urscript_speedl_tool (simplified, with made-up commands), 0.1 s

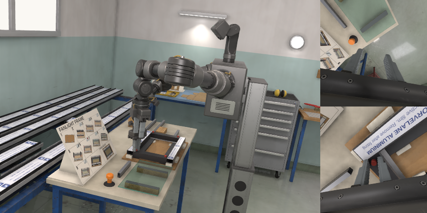R -67 708 1681, 0 100 0, 64 0 77, 20. L -47 467 1295, 0 100 0, 46 0 -89, 50. Base. Camera 1593, 3 25 97, 99 -11 0

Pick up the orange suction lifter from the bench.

right: speedl(in_tool([-0.002, 0.006, -0.063, 0.00, 0.00, 0.00]), a=5)
right: rq_move(193)
left: speedl(in_tool([-0.019, -0.026, 0.047, 0.00, 0.00, 0.00]), a=5)
left: rq_move(133)
set_base([0.000, 0.000, 0.00])
